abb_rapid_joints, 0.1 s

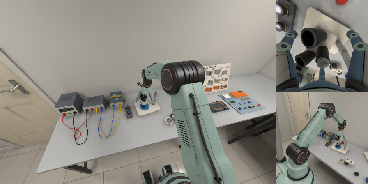R joints -1 37 81 0 53 89, 562 9 890, 0 0 -100, 4 -100 0, 140, tips 0 -78 147, 68 39 147, -68 39 147. Torso joints 247. Base. Camera 54 192 1498, 70 -16 -70, -22 -98 0
MoveAbsJ [-0.8,37.1,81.1,0.2,52.6,88.5], vmax, fine, tool0;
g_MoveTo 140.2;
Set_thumb [0.0,-78.1,147.0];
Set_index [67.7,39.0,146.8];
Set_middle [-67.5,39.0,146.8];
Set_torso [246.7];
Set_base [0.0,0.0,0.0];

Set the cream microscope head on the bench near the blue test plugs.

MoveAbsJ [-0.8,37.1,81.2,0.2,52.6,88.5], vmax, fine, tool0;
g_MoveTo 128.5;
Set_thumb [0.0,-71.1,148.0];
Set_index [58.7,34.0,148.8];
Set_middle [-58.6,34.0,148.8];
